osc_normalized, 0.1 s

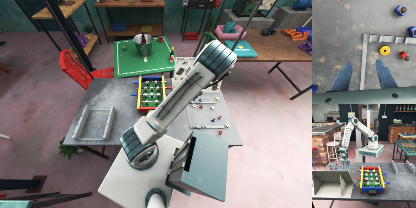R -93 -491 104, 0 0 -100, -85 -52 0, 44. Base. Head -67 56. Camera -49 84 812, 22 -51 -83, -92 -39 0

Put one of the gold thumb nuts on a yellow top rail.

[-0.068, -0.031, -0.055, 0.000, 0.000, 0.000, 0.20, 0.000, 0.000, 0.000, 0.000, 0.000]
